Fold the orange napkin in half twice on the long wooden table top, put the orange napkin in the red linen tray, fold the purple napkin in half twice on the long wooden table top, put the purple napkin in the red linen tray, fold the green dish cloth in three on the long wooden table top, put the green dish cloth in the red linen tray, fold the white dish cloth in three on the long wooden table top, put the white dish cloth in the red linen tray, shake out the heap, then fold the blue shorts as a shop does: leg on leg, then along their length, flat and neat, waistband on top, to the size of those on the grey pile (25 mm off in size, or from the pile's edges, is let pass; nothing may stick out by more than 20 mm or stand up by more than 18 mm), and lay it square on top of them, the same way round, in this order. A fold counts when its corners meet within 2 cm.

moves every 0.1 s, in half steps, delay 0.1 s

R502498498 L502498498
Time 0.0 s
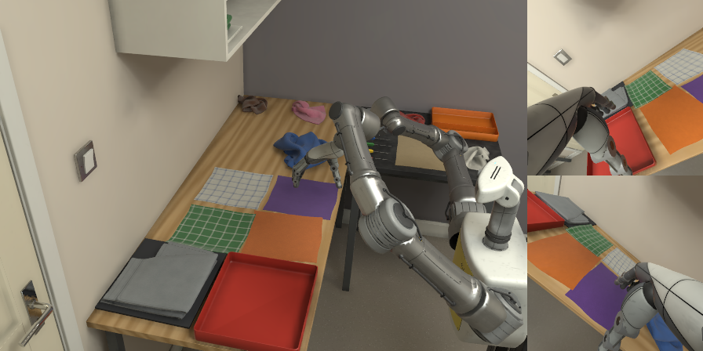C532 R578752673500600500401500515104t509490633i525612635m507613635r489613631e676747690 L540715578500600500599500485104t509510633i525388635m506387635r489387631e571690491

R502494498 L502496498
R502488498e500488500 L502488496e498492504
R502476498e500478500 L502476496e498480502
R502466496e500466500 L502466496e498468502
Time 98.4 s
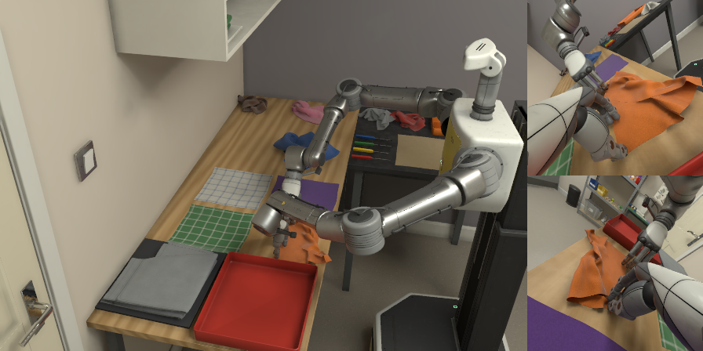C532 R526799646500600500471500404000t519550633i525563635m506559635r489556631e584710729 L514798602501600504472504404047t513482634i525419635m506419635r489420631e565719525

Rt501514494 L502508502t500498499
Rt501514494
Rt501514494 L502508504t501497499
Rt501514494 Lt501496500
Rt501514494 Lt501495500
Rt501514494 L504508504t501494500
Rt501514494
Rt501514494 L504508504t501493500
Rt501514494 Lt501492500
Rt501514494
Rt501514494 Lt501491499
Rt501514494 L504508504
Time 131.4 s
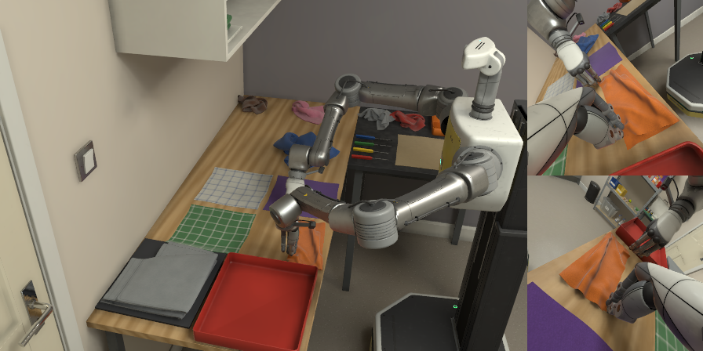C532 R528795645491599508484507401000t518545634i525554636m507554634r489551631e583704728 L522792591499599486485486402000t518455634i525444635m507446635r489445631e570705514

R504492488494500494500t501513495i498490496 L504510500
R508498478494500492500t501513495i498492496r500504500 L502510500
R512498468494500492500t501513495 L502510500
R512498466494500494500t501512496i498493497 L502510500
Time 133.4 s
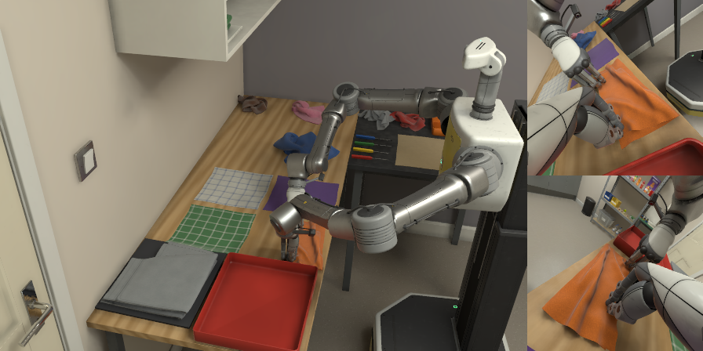C532 R531799632500600499485499401000t518546634i525554635m507554634r489551631e580711720 L523798591499599486485486402000t518454633i524444635m506448635r489449631e570709515

Rt501513495 L502500492t501488496
Rt501513495 L502500490t501488495
Rt501513495 L500500488t501488495
Rt501513495 L502500486t501489495
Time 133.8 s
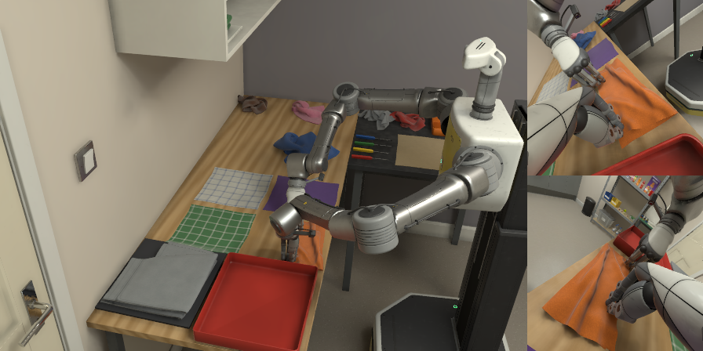C532 R531799632500600499485499401000t518546634i525554636m507554634r489551631e580711720 L523798589499599486485486402000t518453633i524444635m506448635r489449631e571709513

Rt501513495 L502500486t501489496
Rt501513495 L502500488t501489496
Rt501513495 L500500488t501489496
Rt501513495 L500500490t501489496
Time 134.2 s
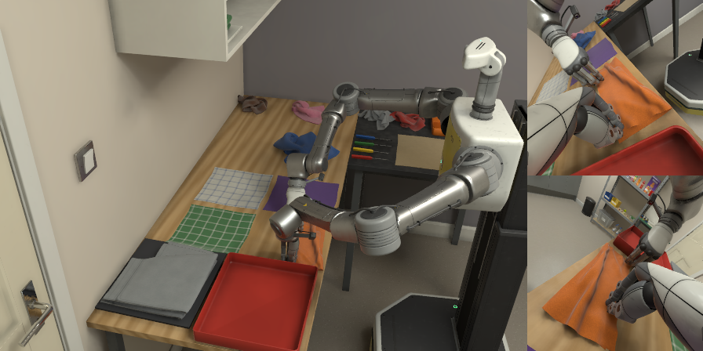C532 R531799632500600499485499401000t518546634i525554636m507554634r489551631e580711720 L523798586499599486485486402000t518454633i524444635m506448635r489449631e572709512

Rt501513495 L502500492t501489496
Rt501513495 L502500494t501489496
Rt501513495 L502500494t501489496
Rt501513495 Lt501489496
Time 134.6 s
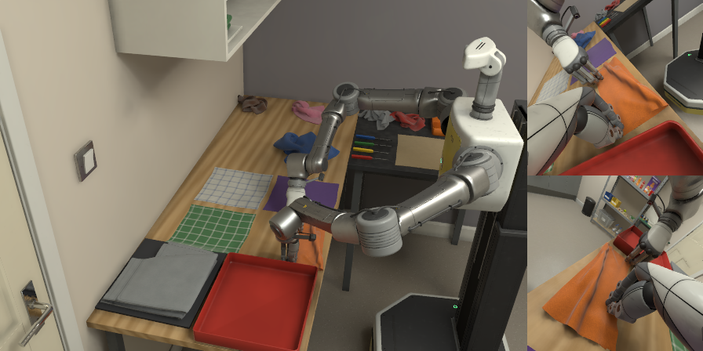C532 R531799632500600499485499401000t518546634i525554636m507554634r489551631e580711720 L522798585499599486485486402000t518453633i524444635m506448635r489449631e573709511

Rt501513495 Lt501489496
Rt501513495 Lt501489496
Rt501513495 Lt501489496
R502502502t501511496i498492497m499500500r500501500 L500498500t501490497i499506498m500502499r500499500
R502496502t499499499i500502500m500508501r500510501 L500492500t499502499i500496500m501492500r500490501
R504486502t497484501i501516501m500517502r500518501 L502482500t497517501i501485501m501481501r500482501e496486504
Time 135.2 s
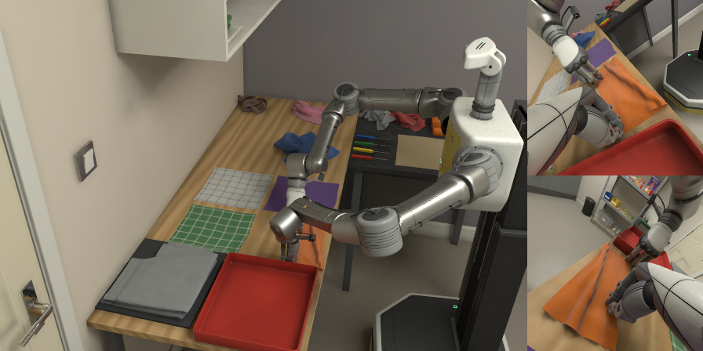C532 R531798632500600499485499401000t518546633i526555636m506556634r489554632e580711721 L522798584499599486485486402000t518453633i525443635m506446635r489446632e573709511

R504474502t496476501i500522500m500521501r500529501 L502470500t496524501i501482501m500477502r500471502
R504464502i500520500m500516500r500519500 L504462502502500502500i500482500m500485500r500480500
R504460502i499512499m500510500r500510499 L502458504504500500500t498515500m500490499r500490498
R504458502 L502458506508500498500
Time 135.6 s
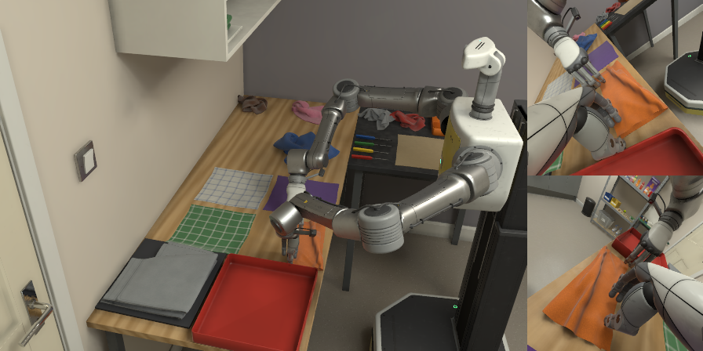C532 R531792632500600499485499401038t514523635i526578636m506578635r489580632e581707722 L522791585498599488485488402036t514476634i525422636m506424635r489420632e573704509

R508458504e500472504 L502460512512500498500r500500499
R512460506 L502464520512500498500t500501500
R514464510 L504468524510500498500t500498500
R514468510 L504472524510500498500
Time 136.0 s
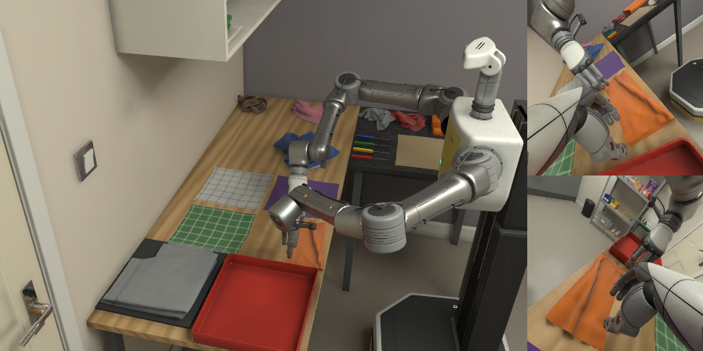C532 R533784633500600499485499401041t514522634i525579635m506579636r489580632e582700725 L522784588500600496485496401043t514480634i525421635m507421635r489420631e574703508

R514476508 L502478520508500500500
R510484506 L502484514506500500500t500499500
hold
hold
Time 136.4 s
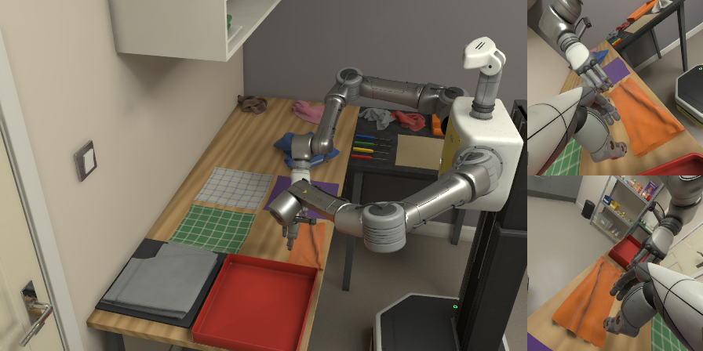C532 R534780634500600499485499401041t514522634i525579635m506579636r489580632e583698727 L523780591500600500485500401041t514478634i525421635m507421635r489420631e574703508

hold
hold
R504504502 L500498504
R504510504 L496498506
R504520506 L494498508
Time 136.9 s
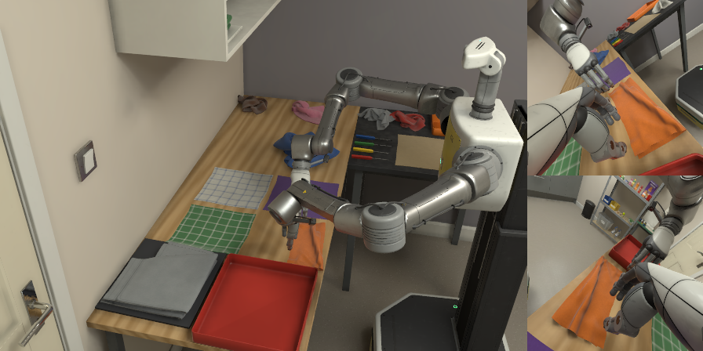C532 R534782634500600499485499401041t514522634i525579635m506579636r489580632e583699727 L522781592500600500485500401041t514478634i525421635m507421635r489420631e574703509

R506526506 L492498510
R506530506498500502500 L490498510
R506532504 L488498510
R508534502 L488498512
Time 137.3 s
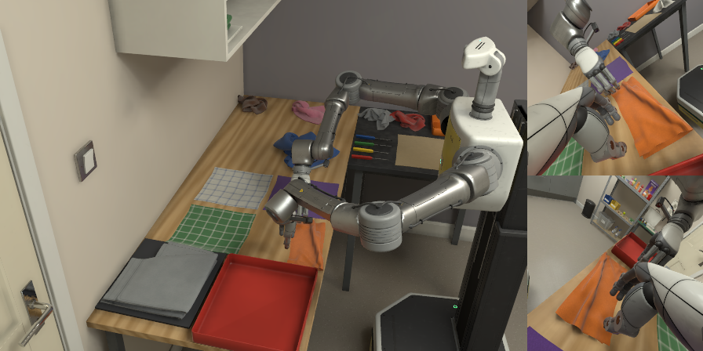C532 R535788635500600499485499401041t514522634i525579635m506579636r489580632e583703727 L519781593500600500485500401041t514478634i525421635m507421635r489420631e572704511

R508536502498500500500e498524494 L488498512
R508532502 L490498510e486500520
R508526502 L490498508
R506520500 L492496508
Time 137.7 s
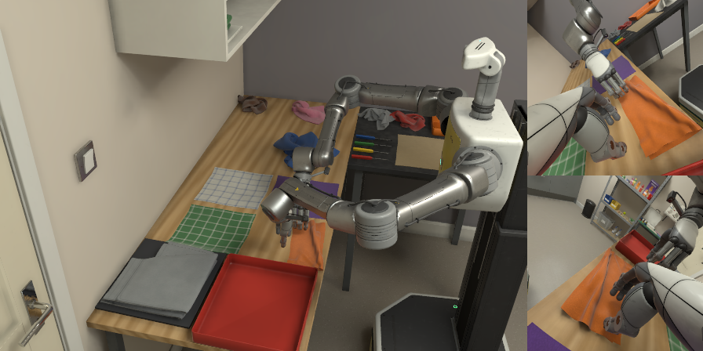C532 R536795635500600498485498401041t514522634i525579635m506579636r489580632e583707726 L516781595500600500485500401041t514478634i525421635m507421635r489420631e570704514

R506516500 L496498506
hold
L502498502
hold
